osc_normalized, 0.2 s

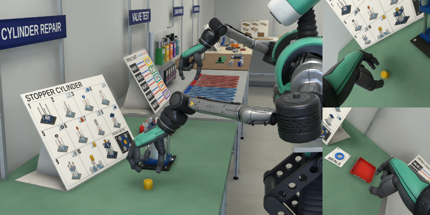R 447 -288 230, 0 0 -100, 100 -1 0, 23, tips 15 20 124, 15 73 125, 6 44 75, -10 40 66, -22 39 60. L 474 318 63, 0 -1 -100, -100 0 0, 42, tips 15 -17 125, 23 -78 126, 6 -70 123, -10 -40 66, -21 -39 59. Base. Camera 178 1563 525, 20 -96 -22, -98 -20 0

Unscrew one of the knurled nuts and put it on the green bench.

[0.000, 0.000, 0.000, 0.000, 0.000, 0.000, 0.53, 0.000, 0.000, 0.000, 0.000, 0.000, 0.000, 0.000, 0.000, 0.000, 0.000, 0.000, 0.000, 0.000, 0.000, 0.000, 0.000, 0.000, 0.000, 0.000, 0.000, 0.000, -0.32, 0.005, 0.125, -0.011, -0.021, -0.115, -0.016, 0.004, 0.117, -0.202, 0.000, 0.000, 0.000, 0.000, 0.000, 0.000, 0.000, 0.000, 0.000]
